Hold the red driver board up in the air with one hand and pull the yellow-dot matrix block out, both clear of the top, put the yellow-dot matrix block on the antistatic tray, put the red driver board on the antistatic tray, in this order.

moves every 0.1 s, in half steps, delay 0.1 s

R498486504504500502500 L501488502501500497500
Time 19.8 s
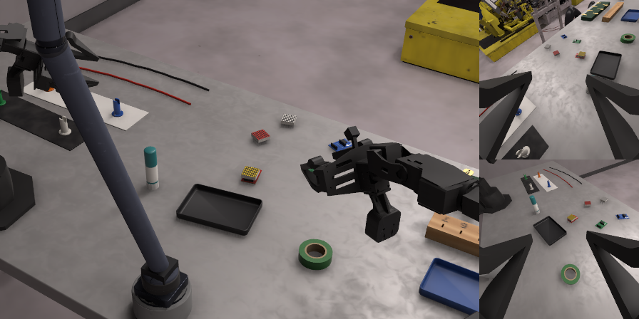C537 R535674475451553569581501558066 L433668542585546526516524404066

R495488511503500501500
R493490525502498496500
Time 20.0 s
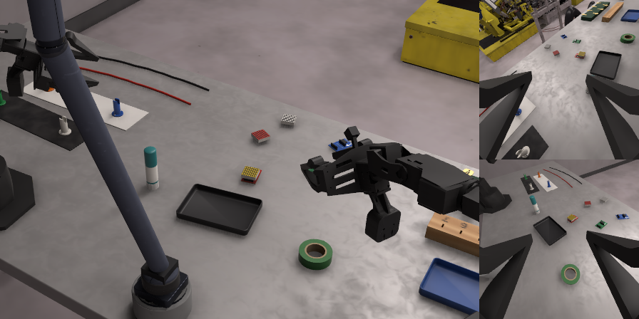C537 R535674475451553569581501558066 L433668542585547526516524404066

R484500547496494488500 L502488503
R476510575494488480500
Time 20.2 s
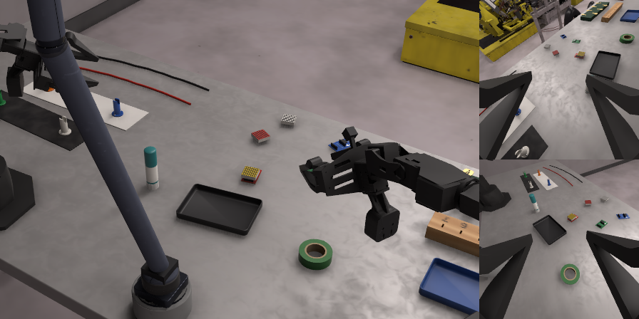C537 R535675476451555568581499559066 L433668542585547525516524404066

R466528606486482473500
R457542632482474466488
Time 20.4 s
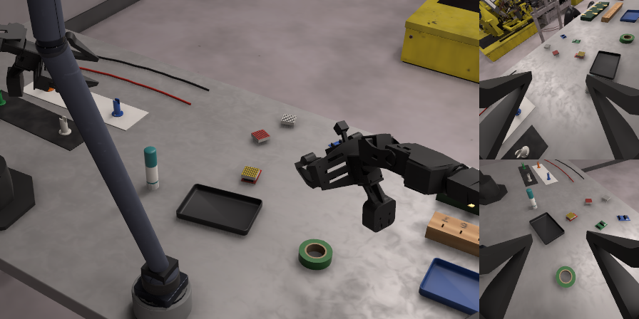C537 R533677482452560564578495563066 L433668542585547525516524404066

R451554651478466464500
R448566660474458467500
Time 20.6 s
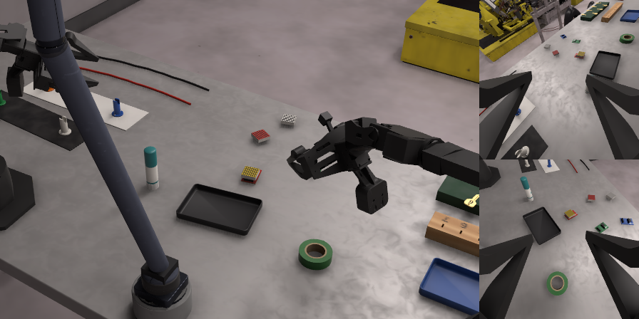C537 R529681492455569557572490569060 L433668542585547525516524404066

R445576662474452469500
R443586664473450475500
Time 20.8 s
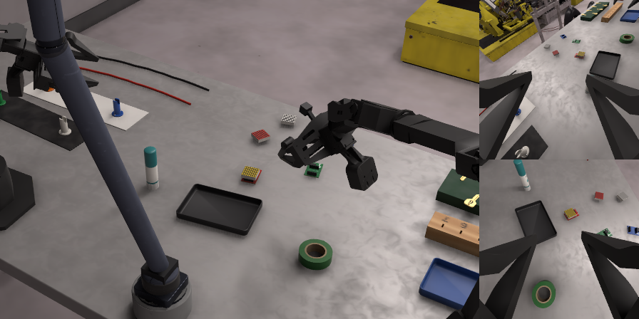C537 R525688504456578545561488578054 L433668542585547525516524404066

R447590651476450483500
R455588636480452489500
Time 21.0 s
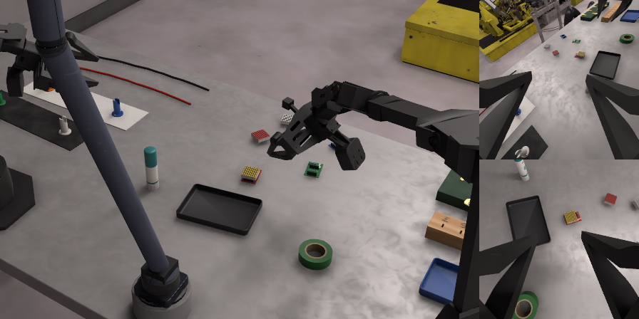C537 R520696516457584532548491587054 L433668542585547525516524404066

R469576607485462493500
R480558580492474498500
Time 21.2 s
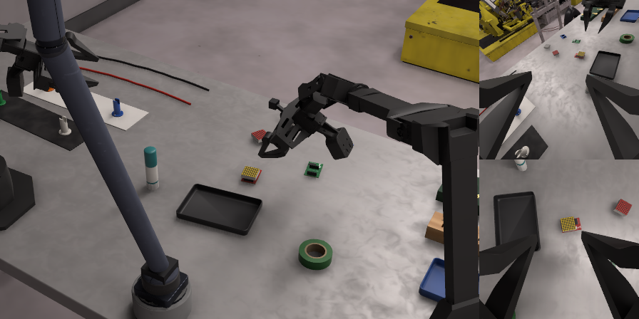C537 R517705526457588521536496593054 L433668542585547525516524404066

R486540551497484499500
R491524528500492500500
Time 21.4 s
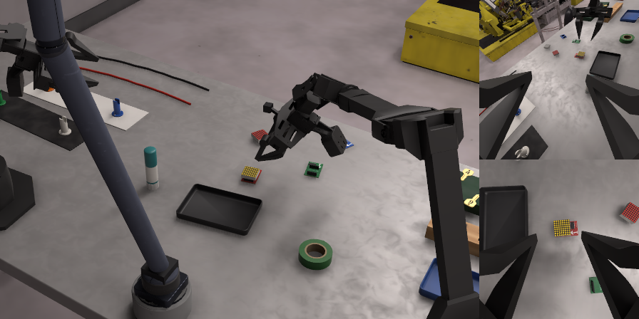C537 R515711531457589514529499596054 L433668542585547525516524404066

R497508517
hold
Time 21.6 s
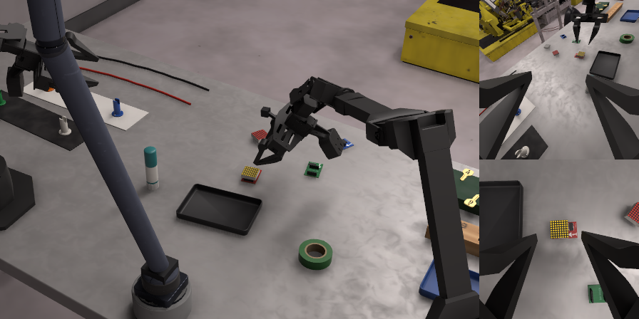C537 R515715532457590512527500596054 L433668542585547525516524404066

R498484511
R498480511505500504500
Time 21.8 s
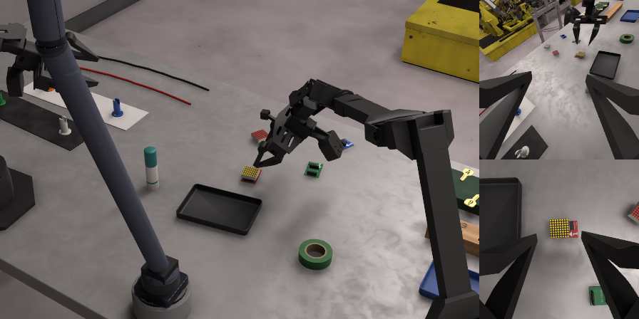C537 R515716532457590511527500596054 L433668542585547525516524404066

R498480511
R498480511505500504493
R495482513
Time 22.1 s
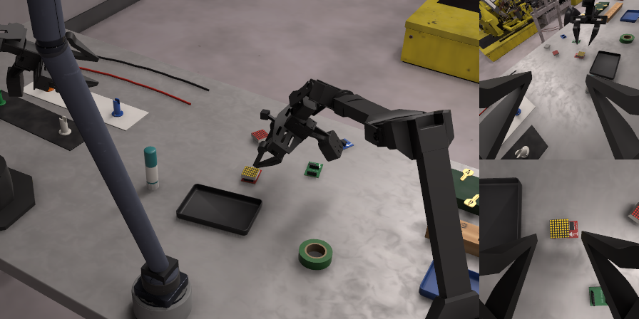C537 R515716532457590511527501596054 L433668542585547525516524404066

R487482516507500503500
R480492516507500500500
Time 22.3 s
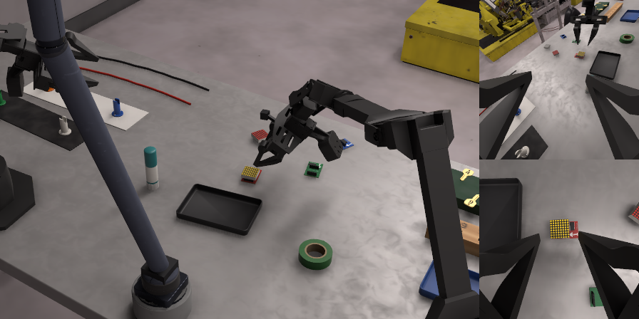C537 R515716532457590511527501596047 L433668542585547525516524404066

R477506516
R472520512506498498500
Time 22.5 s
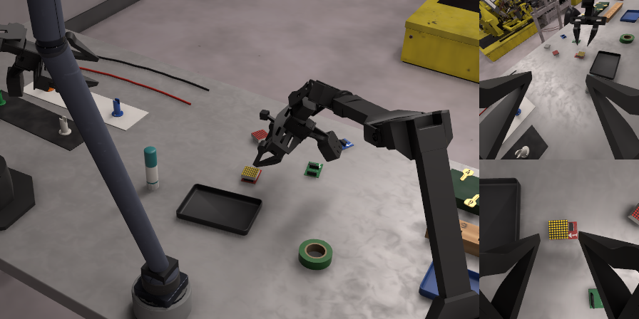C537 R514717533457590512527500596047 L433668542585547525516524404066

R474528511
R478526508
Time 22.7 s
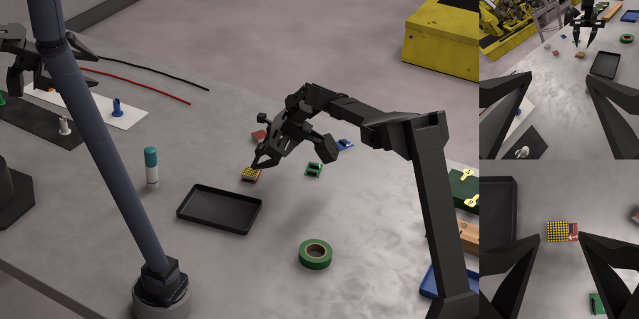C537 R513720533458590512526500596047 L433668542585547525516524404066

R485520506504498502500
R488510504
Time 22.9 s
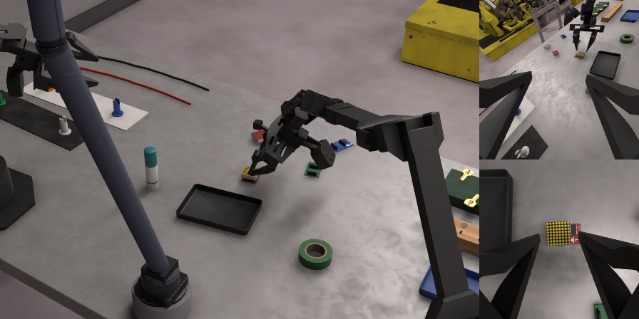C537 R512723533459590512526500596047 L433668542585547525516524404066

hold
hold
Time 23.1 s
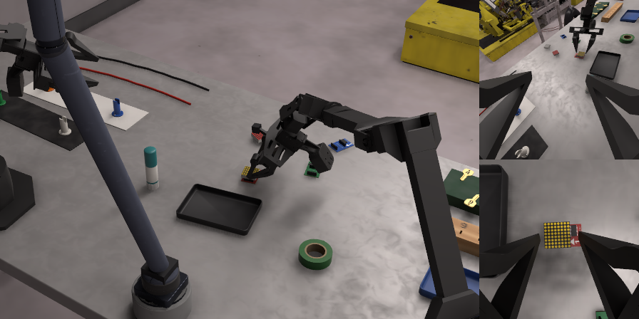C537 R511725534459590512526499597047 L433668542585547525516524404066

R493490500
R493488500
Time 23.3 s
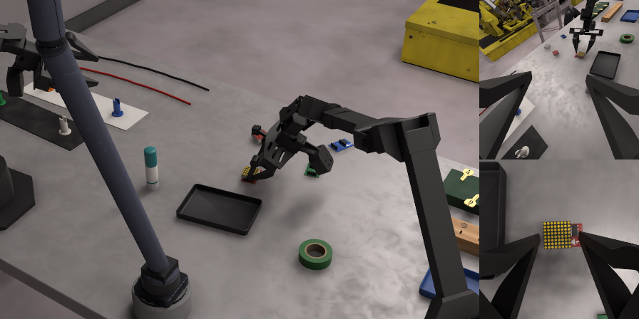C537 R511726534458590512526499597047 L433668542585547525516524404066

hold
R496486501503500501500
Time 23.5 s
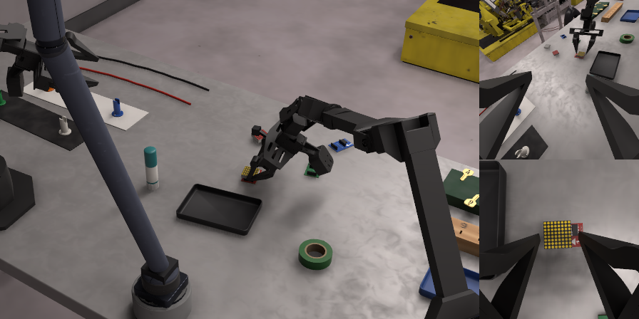C537 R511727534458590512526499597047 L433668542585547525516524404066

R502484499500502500500
R505484497
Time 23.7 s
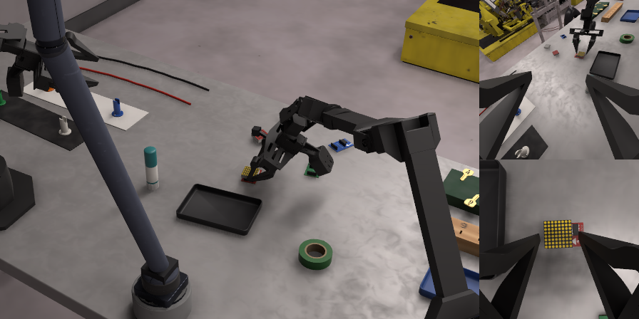C537 R511727533459590511526500597047 L433668542585547525516524404066

hold
hold
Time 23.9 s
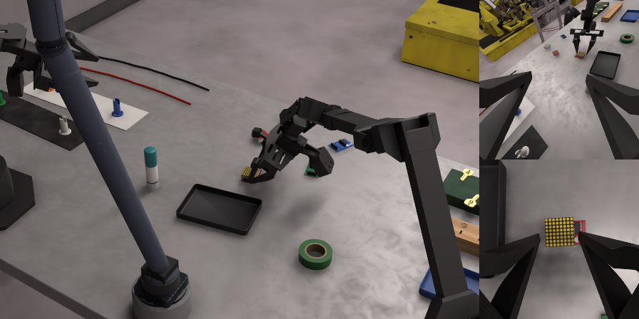C537 R512728533459591510526501597047 L433668542585547525516524404066

R500474507
hold
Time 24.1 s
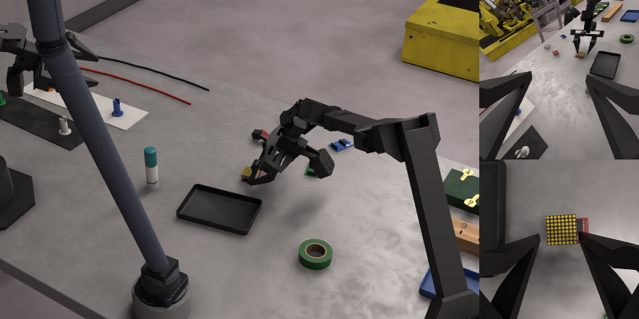C537 R512728532459591510526501597047 L433668542585547525516524404066

R498472508506502501460
R498472508506502501460
R498472508504502502460
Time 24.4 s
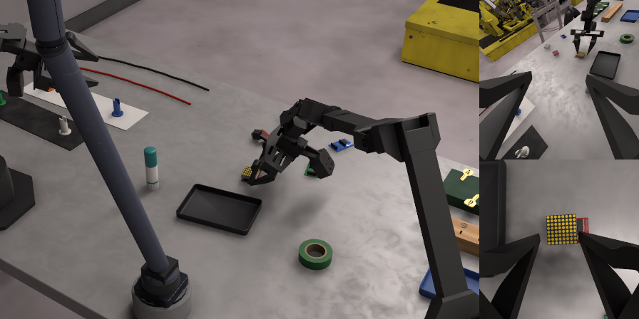C537 R512728532460591510526501597043 L433668542585547525516524404066

R497472509505502504465
hold
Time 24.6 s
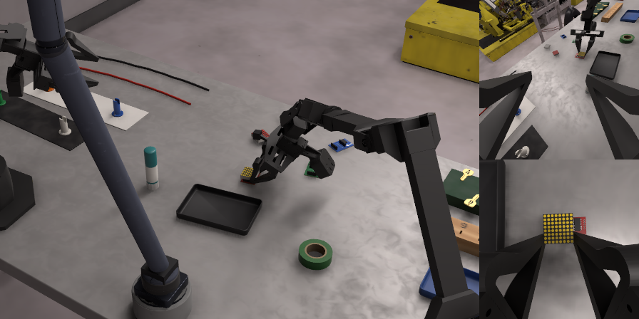C537 R512728532460591510526501596031 L433668542585547525516524404066

hold
R496444515509502503500 L518490502502502499500
R494418519513502505500 L536492499499506503500
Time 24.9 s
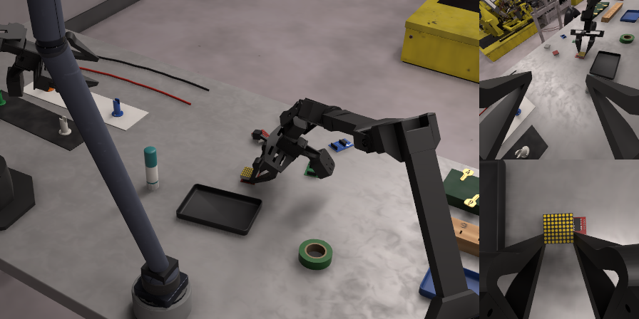C537 R512728532460591510527501596031 L433668542585547525516524404066

R489390515 L569502491498516508500
R484364509515502507500 L599512485497524517500
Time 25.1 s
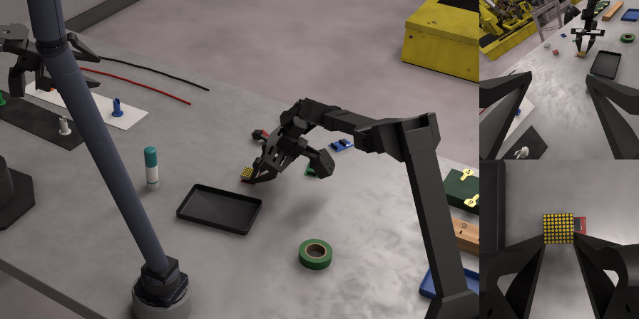C537 R512728532460591509527502596031 L435669543584548525515523404066

R480352492512504504500 L630528480494532523500
R475352474509506503500 L651540476494538531500
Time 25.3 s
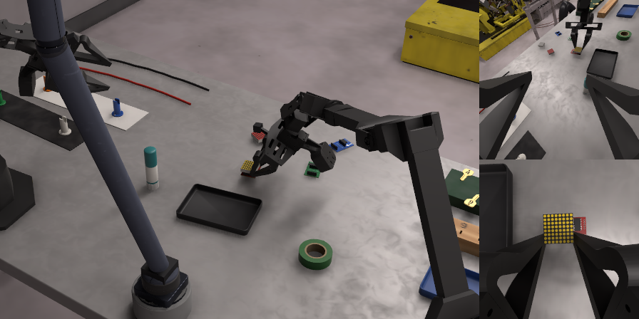C537 R512722532460591511528501596031 L441671541583552519508522403066

R469354463509508503500 L670550472494542533500
R469362458509508503500 L680558468495542535500
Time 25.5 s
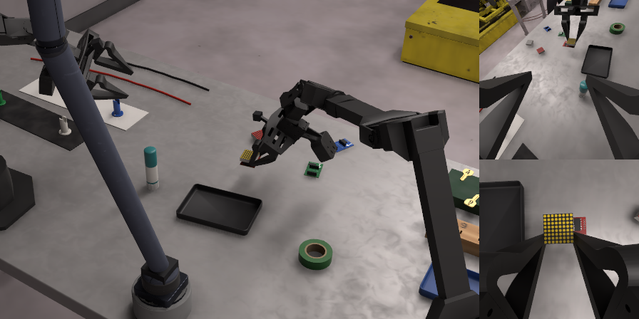C537 R512714531460591512530500595031 L452675540580560509497520402066

R472382459509508503500 L679562464498540533500
R474404462509508503500 L669558463501536529500
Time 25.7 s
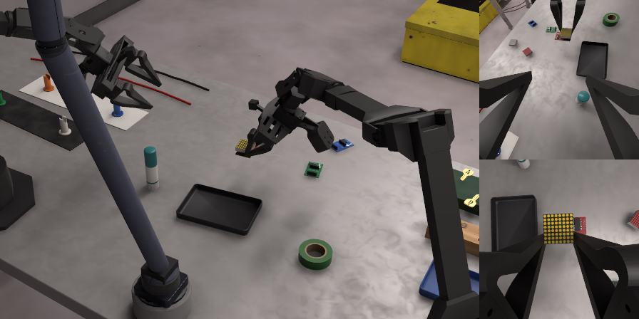C537 R509706527461591514532500595031 L465680538573568499483516403066

R478424472 L644546466502528520500
R481440479508504504500 L615530474502520513500
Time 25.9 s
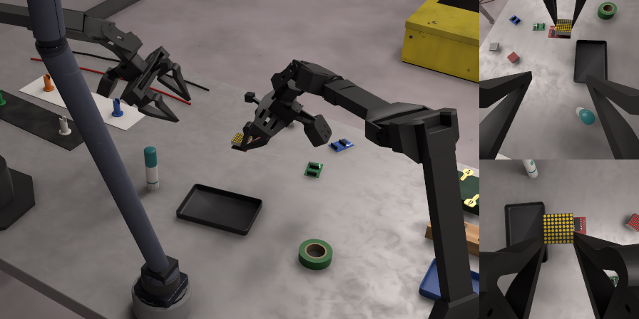C537 R508700524461591515534499594031 L478687535566575491472513405066

L580512481
L554498490
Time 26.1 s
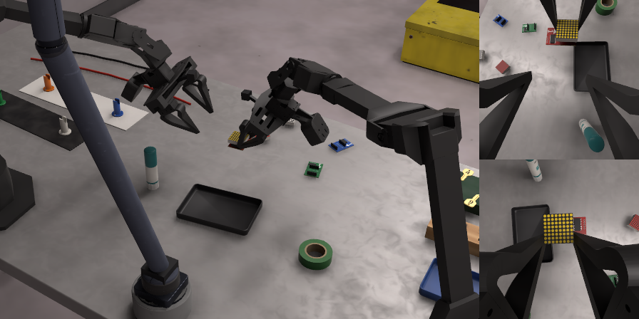C537 R506698522461591516535499593031 L488691532560579487465511407066

hold
hold
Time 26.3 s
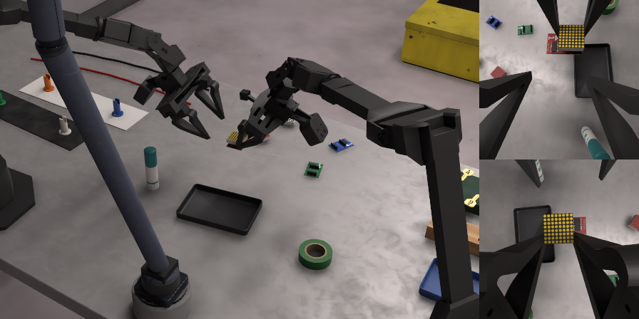C537 R506698522462591516536499593031 L492693531558580486463511408066

hold
hold
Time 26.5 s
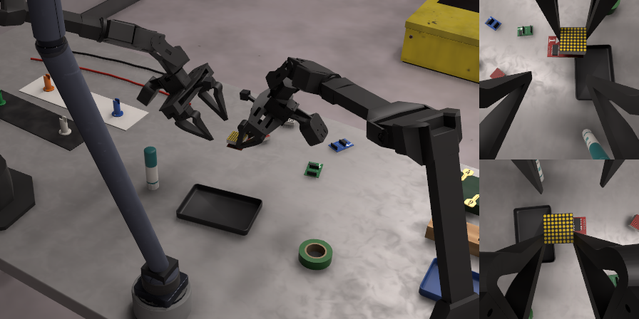C537 R506698522462591516536499593031 L493694531558580486463511408066

L517482493
L523486487
L535490476
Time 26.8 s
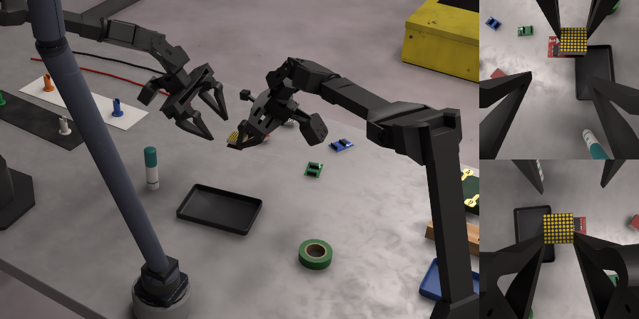C537 R506698522462591516536499593031 L493694531558580486463511408066

L544494469
L550494467
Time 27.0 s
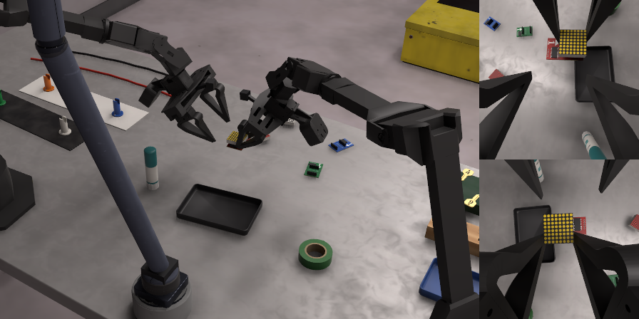C537 R506698522462591516536499593031 L495694530558580486463511408066

L552492469
L547488477
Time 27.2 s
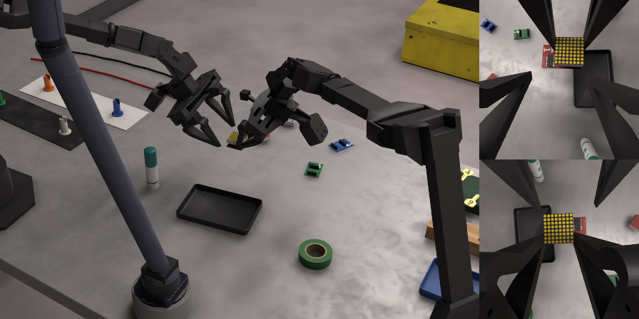C537 R506698522462591516536499593031 L498696528558580486463511408066

L540484484
hold
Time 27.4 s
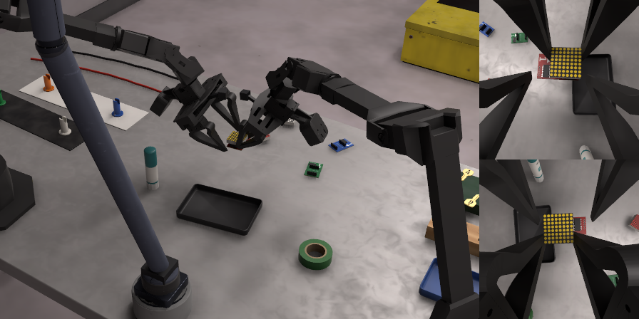C537 R506698522462591516536499593031 L501697525558580486463511408066

hold
hold
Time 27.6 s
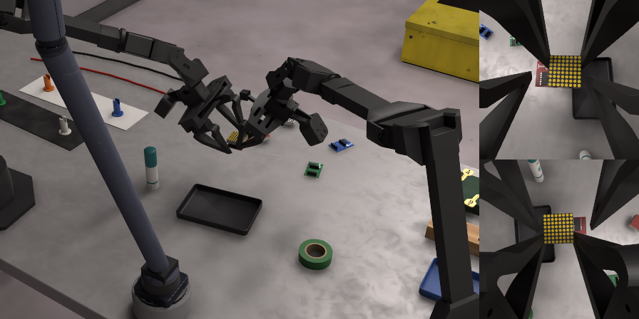C537 R506698522462591516536499593031 L503697525558580486462511408066

hold
L512478496501500494460
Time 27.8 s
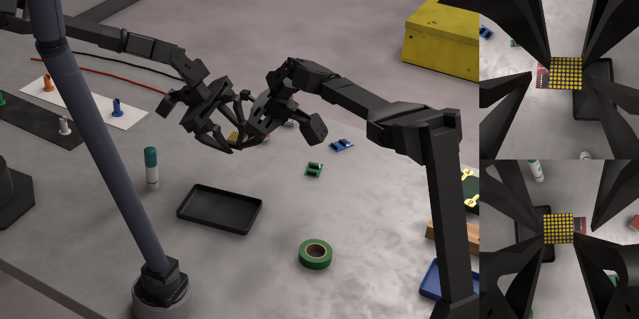C537 R506698522462591516536499593031 L503697525558580486462511408066

L512478496501500494460
L512478496501500494460
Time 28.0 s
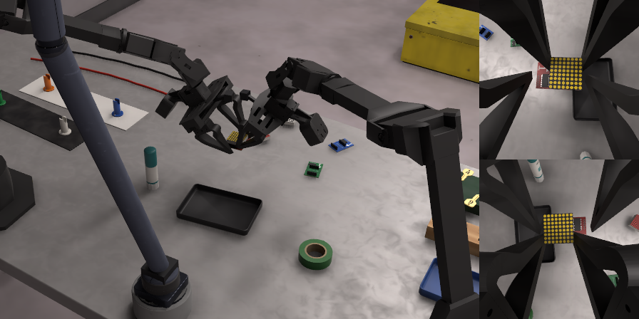C537 R506698522462591516536499593031 L503697525558580486462511408061

L511478495498500494460
L511478495498500494490
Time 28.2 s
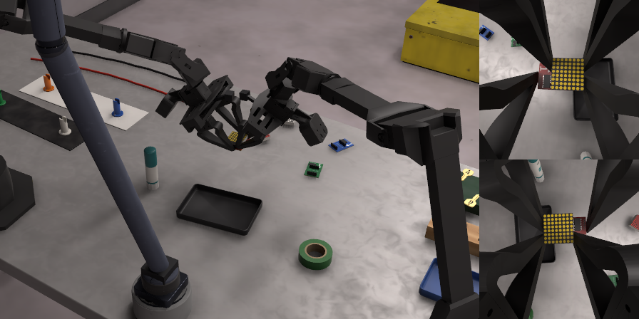C537 R506698521462591516536499593031 L503697525558580486463511408049

L511478495498500494490
L511478495500500493490
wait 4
